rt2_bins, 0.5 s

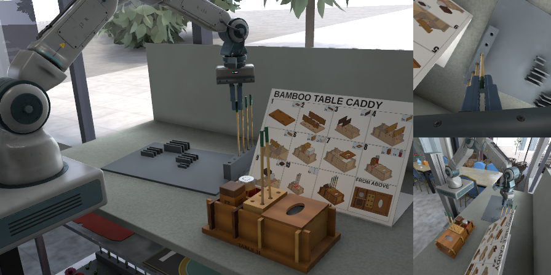R 657 -132 1022, 0 1 -100, -63 78 0, 6. Base. Camera -325 -913 1345, 69 65 -32, 66 -75 -7

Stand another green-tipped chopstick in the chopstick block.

0 128 128 162 128 128 128 255 128 128 128
